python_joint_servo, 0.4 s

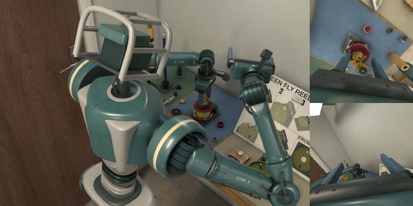R joints 51 48 -3 137 -106 67 31, 410 -155 555, 72 69 -7, 68 -72 -14, 110. L joints 67 26 -73 76 -111 92 -24, 533 142 119, -2 0 -100, -94 -33 1, 62. Torso joints 461. Base. Camera -523 -843 1336, 47 60 -65, 76 -65 -4
right.servo_j([0.886, 0.845, -0.049, 2.398, -1.843, 1.173, 0.547])
right.gripper.move(0.110)
left.servo_j([1.172, 0.455, -1.273, 1.326, -1.932, 1.600, -0.422])
left.gripper.move(0.062)
torso.move(0.461)
base.move(0.000, 0.000, 0.000)

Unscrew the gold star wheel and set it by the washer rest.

right.servo_j([0.887, 0.845, -0.050, 2.398, -1.844, 1.173, 0.547])
left.servo_j([1.171, 0.479, -1.270, 1.337, -1.929, 1.599, -0.435])
